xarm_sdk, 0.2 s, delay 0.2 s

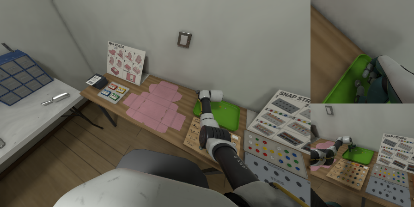R 657 -267 817, -1 1 -100, 98 -19 -1, 11, tips 17 28 107, 18 66 108, 6 44 74, -9 40 66, -21 39 59. Base. Camera 70 12 1498, 58 12 -80, 20 -98 0
arm.set_servo_cartesian([656.7, -267.3, 817.0, -179.6, -0.3, 79.0])
arm.set_gripper_position(101)
arm.move_thumb(17.1, 28.2, 106.7)
arm.move_index(17.6, 65.6, 108.0)
arm.move_middle(6.1, 43.5, 74.4)
arm.move_ring(-9.5, 40.1, 65.5)
arm.move_little(-20.9, 38.9, 59.3)
base.move(0.0, 0.0, 0.0)

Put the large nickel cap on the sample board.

arm.set_servo_cartesian([656.4, -266.7, 798.8, -179.7, -0.2, 79.0])
arm.set_gripper_position(100)
arm.move_thumb(17.1, 28.1, 106.7)
arm.move_index(17.6, 65.7, 108.1)
arm.move_middle(6.8, 43.6, 74.1)
arm.move_ring(-9.5, 40.2, 65.5)
arm.move_little(-21.4, 39.1, 59.7)
base.move(0.0, -0.1, 0.0)
